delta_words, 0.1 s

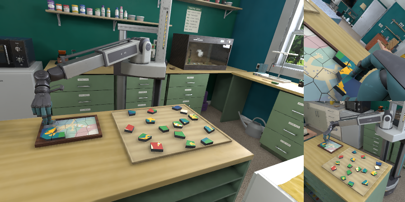R -457 438 703, 12 96 -24, 42 -26 -87, 36, tips 15 18 122, 24 68 123, 7 70 123, -8 29 65, -17 31 57. Base. Camera 490, 4 38 92, 100 -9 0

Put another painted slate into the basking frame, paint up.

R down 5 close 15t501513497i500495499m500493498r499500498l500500501 B500500500
